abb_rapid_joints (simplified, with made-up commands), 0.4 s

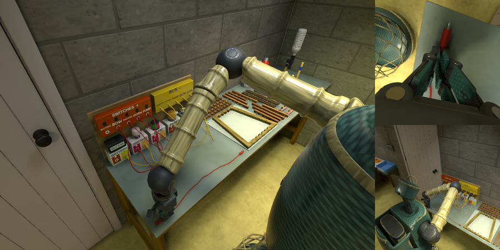R joints 105 -12 63 106 -82 -59 16, 439 304 18, 0 -2 -100, 99 10 0, 5. Torso joints 621. Camera 100 458 762, 63 -46 -63, -59 -81 1
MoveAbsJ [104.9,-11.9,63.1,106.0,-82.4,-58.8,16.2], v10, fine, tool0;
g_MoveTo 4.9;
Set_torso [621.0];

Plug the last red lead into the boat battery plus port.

MoveAbsJ [105.9,-10.8,64.8,103.6,-79.3,-60.6,19.6], v100, fine, tool0;
g_MoveTo 0.0;
Set_torso [622.0];
